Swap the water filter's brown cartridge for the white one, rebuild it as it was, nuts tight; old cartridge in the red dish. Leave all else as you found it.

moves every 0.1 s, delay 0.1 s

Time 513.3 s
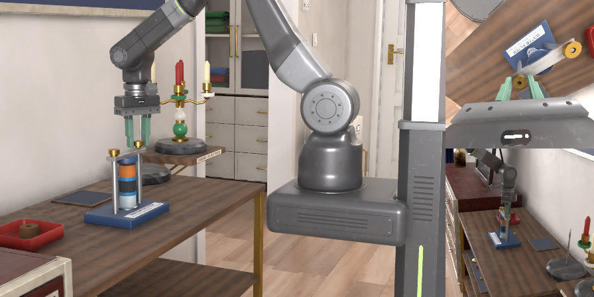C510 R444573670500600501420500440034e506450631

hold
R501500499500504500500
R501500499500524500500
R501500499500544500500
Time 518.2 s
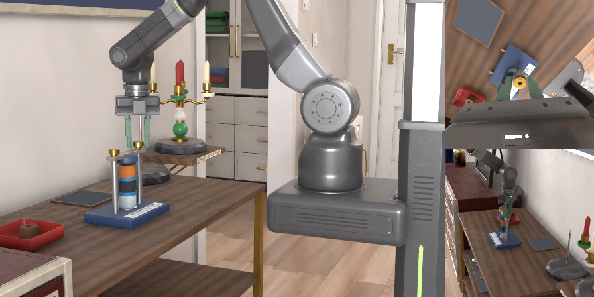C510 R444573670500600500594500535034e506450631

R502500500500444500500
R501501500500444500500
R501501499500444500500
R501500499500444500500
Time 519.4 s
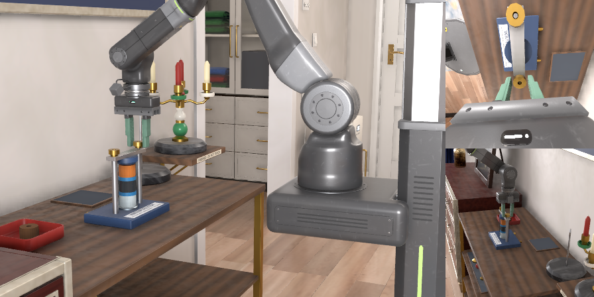C510 R444573670501600500404501528034e506450631

R501500500500444500500
R501500499500447500500
R501500499500467501500
R501500499500488501500
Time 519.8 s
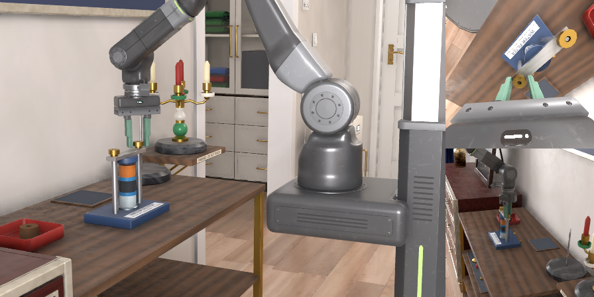C510 R444573670500600501414501449034e506450631

R501500500500498500500
hold
hold
R502501499500500500466
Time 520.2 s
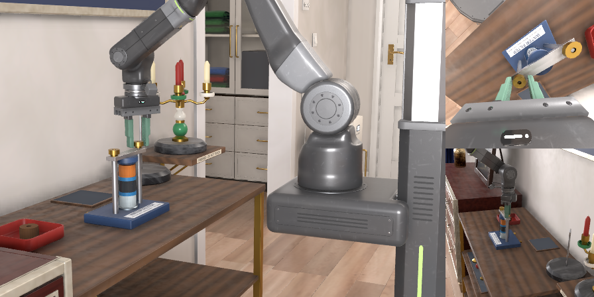C510 R444573670500600501420500440034e506450631

hold
hold
hold
hold
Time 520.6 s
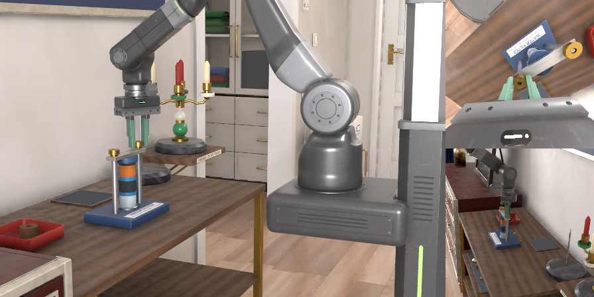C510 R444573670500600501420500440025e506450631

hold
R501500500500504500500
R501500500500523500500
R501500500500544500500
R501500500500554500500
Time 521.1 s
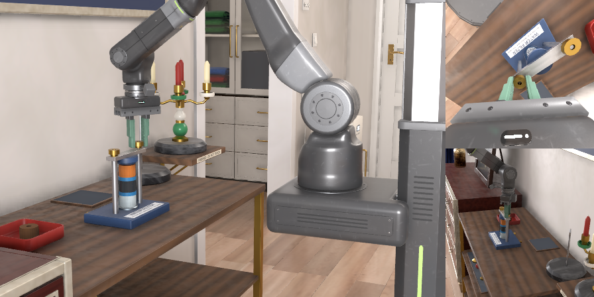C510 R444573670500600501413500452025e506450631

R501500499500556500500
R501500499500556500500
R501500499500556500500
R501500499500557500500
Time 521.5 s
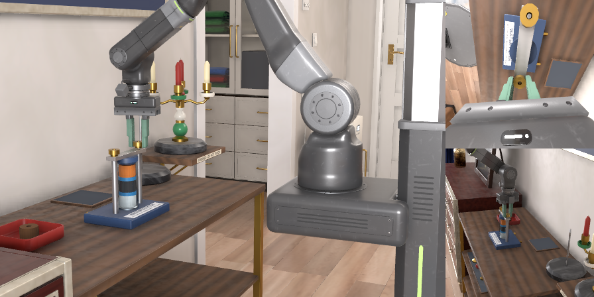C510 R444573670501600500405501530025e506450631

R501500500500557500500
R501500500500556500500
R501500500500556500500
R501500500500556500500
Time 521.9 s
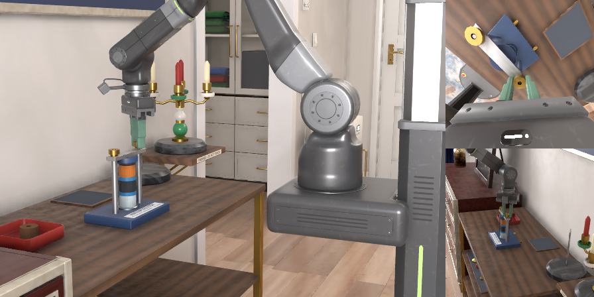C510 R444573670501600500450501587025e506450631

R501500500500556500500
R501500500500556500500
R500500500500556500500
R500500500500556500500
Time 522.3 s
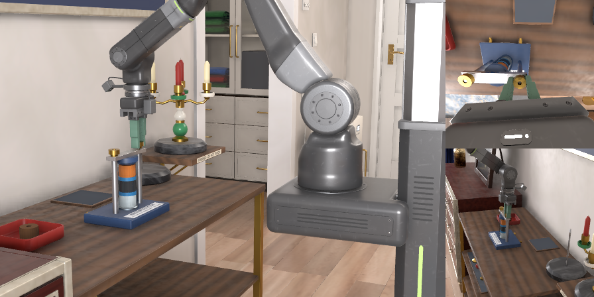C510 R444573670500600499530500595025e506450631

R501500500500556500500
R501500500500557500500
R501500500500557500500
R501500500500556500500
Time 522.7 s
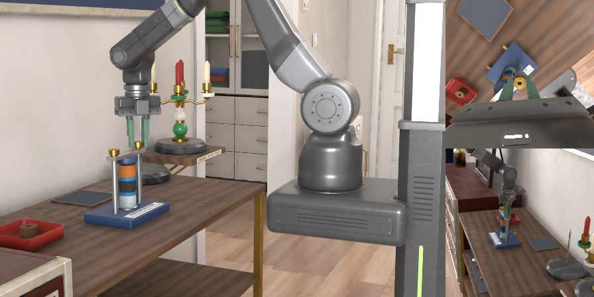C510 R444573669500600499591500542025e506450631

R501500500500556500500
R501500500500556500500
R501500500500556500500
R501500500500556500500
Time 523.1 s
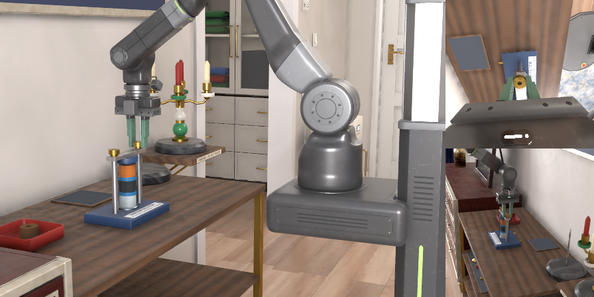C510 R444573670499600500587500451025e506450631

R501500500500556500500
R501500500500556500500
R501500500500553500500
R501500500500533500500
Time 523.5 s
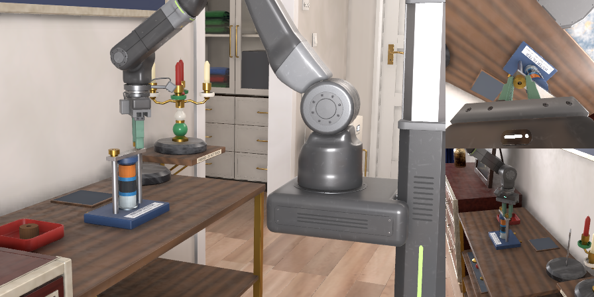C510 R444573670499600500533500405025e506450631

R501500500500512500500
hold
hold
R501500500500500500510
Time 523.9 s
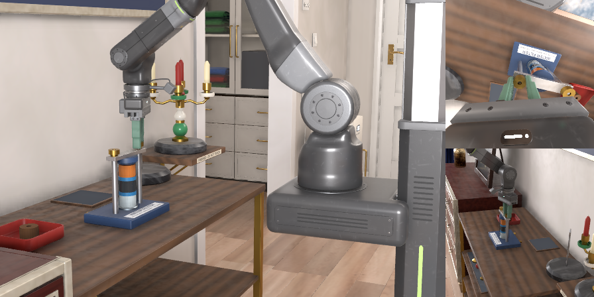C510 R444573670499600500492500400025e506450631

R501500500500500500509
hold
hold
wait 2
R501501499500496500500
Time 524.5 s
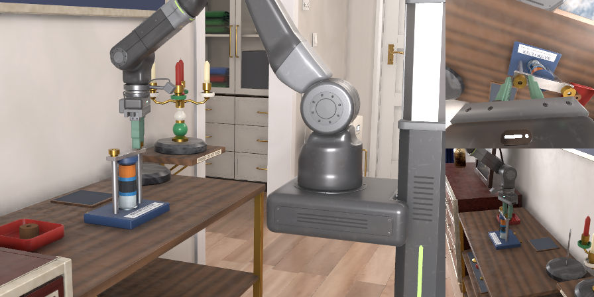C510 R444573670499600500492500400034e506450631

R501501499500476500500
R501500499500456500500
R501500499500446500500
R501500499500444500500
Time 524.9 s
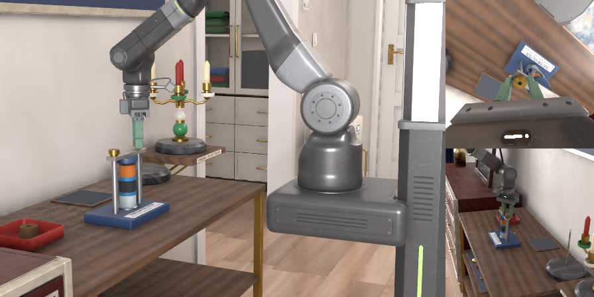C510 R444573670500600500536500407034e506450631

R502500499500444500500
R502500499500444500500
R501500500500444500500
R501501500500444500500
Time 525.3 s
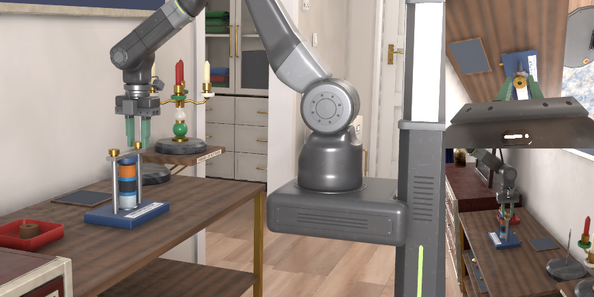C510 R444573670500600500593500464034e506450631

R501501499500444500500
R502500499500444500500
R501500499500444500500
R501500500500444500500
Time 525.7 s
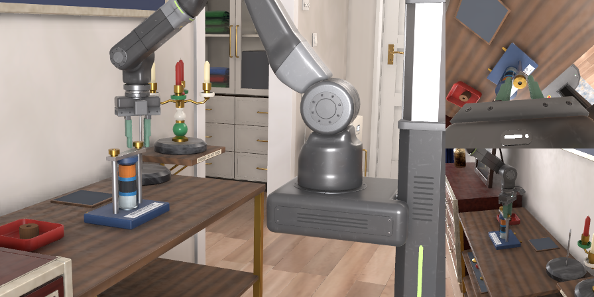C510 R444573670500600500590500545034e506450631

R501501500500444500500
R502500500500444500500
R501500499500444500500
R501500499500443500500
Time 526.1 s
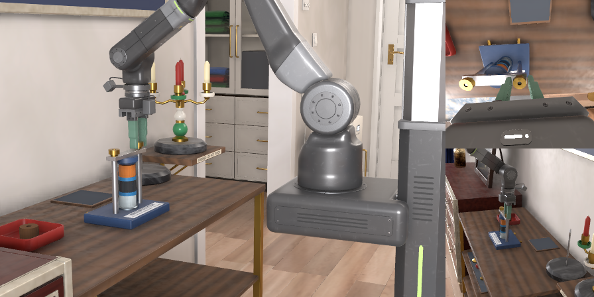C510 R444573670500600499527500596034e506450632

R501501499500443500500
R501500500500444500500
R501500500500444500500
R501500499500444500500
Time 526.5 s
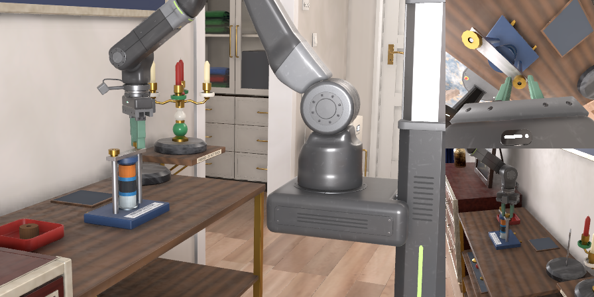C510 R444573670501600500456501590034e506450631

R501500499500444501500
R501500499500444501500
R502500500500444500500
R501501500500444500500
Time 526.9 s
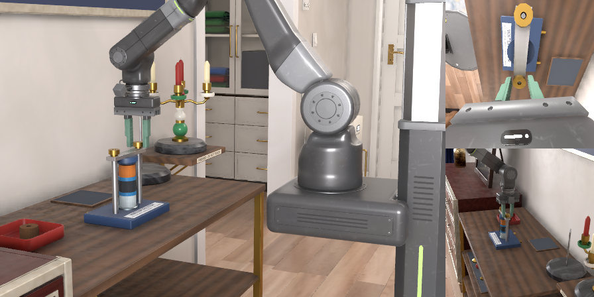C510 R444573670500600500401500517034e506450631

R501501500500444500500
R501500499500448501500
R501500499500467501500
R502500499500488500500
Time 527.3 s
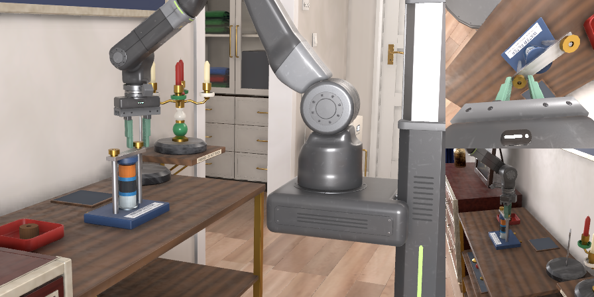C510 R444573670500600500417500444034e506450631

hold
hold
R501500500500500500466
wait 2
R501501499
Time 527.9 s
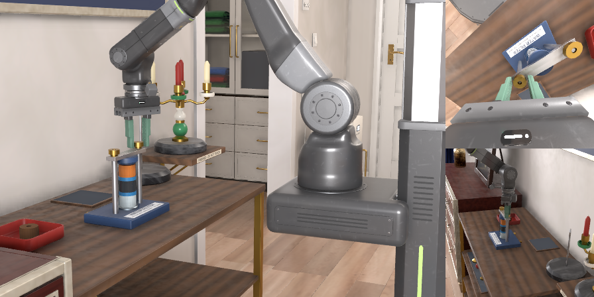C510 R444573670500600500420500440034e506450631

hold
hold
R501501499500504500500
R501501499501523500500
R501501499501544500500
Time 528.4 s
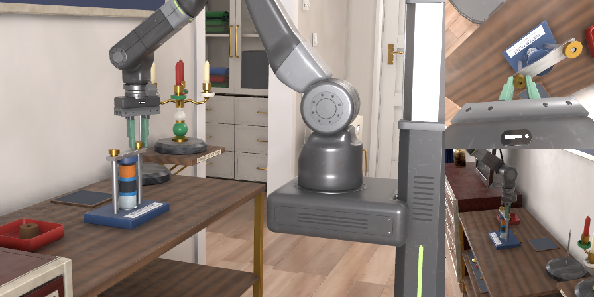C510 R444573670500600500420500440025e506450631

R501501499500554500500
R501501499500557500500
R501501499500557500500
R501501499500556500500
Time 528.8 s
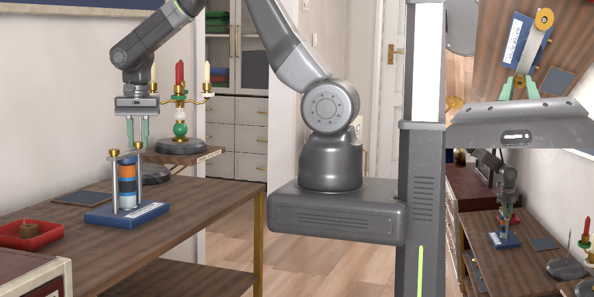C510 R444573670500600500400500500025e506450631

R501501499500556500500
R501501499500556500500
R500501499500556500500
R500501499500556500500
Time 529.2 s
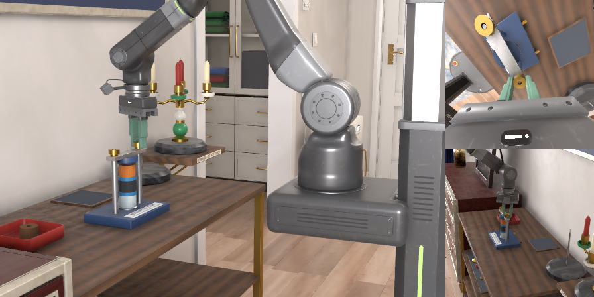C510 R444573670500600500441500581025e506450631

R500501499500556500500
R500501499500556500500
R500501500500557500500
R500501500500557500500
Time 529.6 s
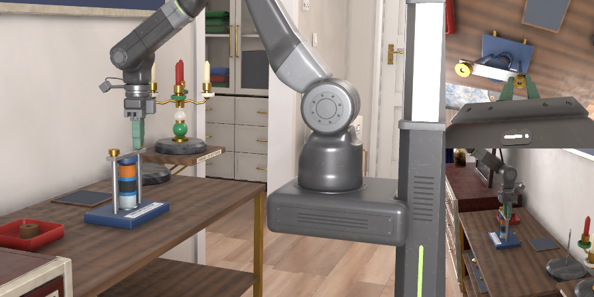C510 R444573670500600500520500598025e506450631

R500501500500556500500
R500501500500556500500
R500501500500556500500
R500501500500556500500
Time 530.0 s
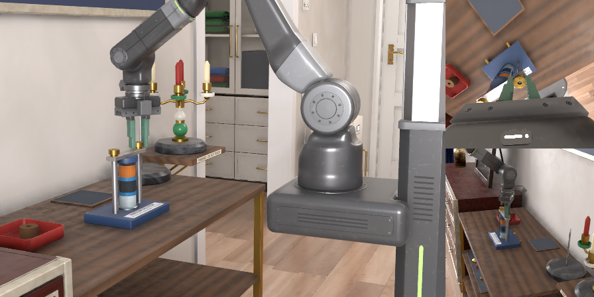C510 R444573669500600500586500551025e506450631

R500501500500556500500
R501501500500556500500
R501501500500556500500
R501501500500556500500
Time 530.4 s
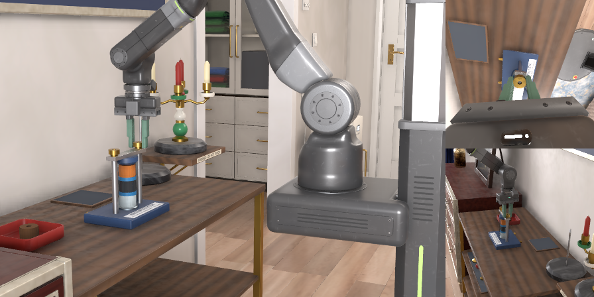C510 R444573669500600500596500470025e506450631

R501501500500556500500
R501501500500557500500
R501501500500557500500
R501501500500552500500
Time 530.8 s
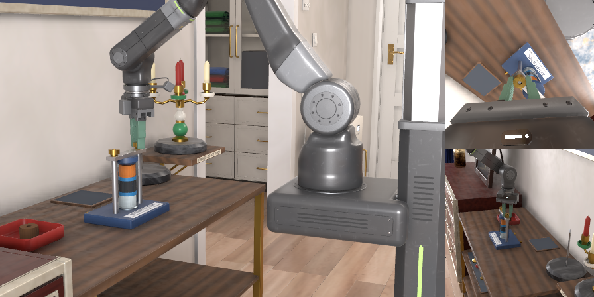C510 R444573669500600500542500409025e506450631

R501501500500533500500
hold
hold
hold
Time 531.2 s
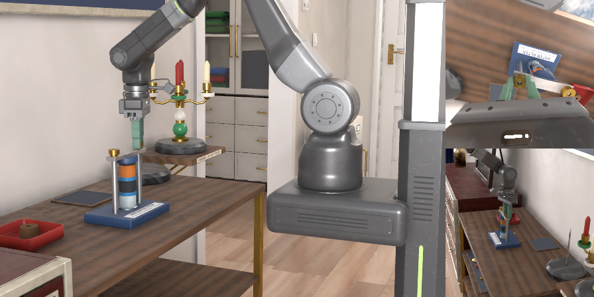C510 R444573670500600500493500400025e506450631

R501501500500500500510
R501501500500500500509
hold
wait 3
R502500499500488500500
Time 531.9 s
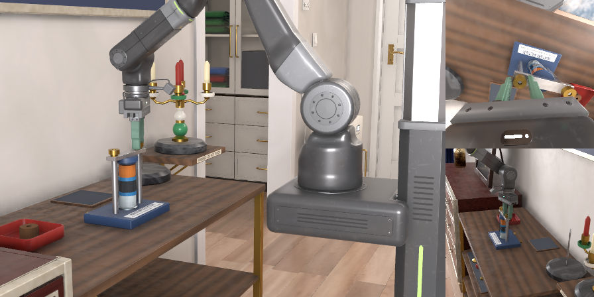C510 R444574670500600500493500400034e506450631

R502500499500468500500
R501500499500454500500
R501500499500449500500
R501500499500448500500
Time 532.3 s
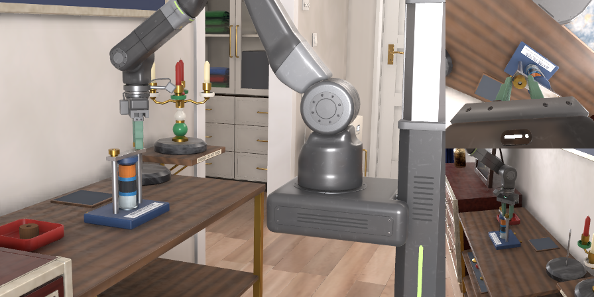C510 R444574670500600500533500405034e506450631

R501500499499448500500
R501501499499448500500
R501501500500448500500
R502500500500449500500
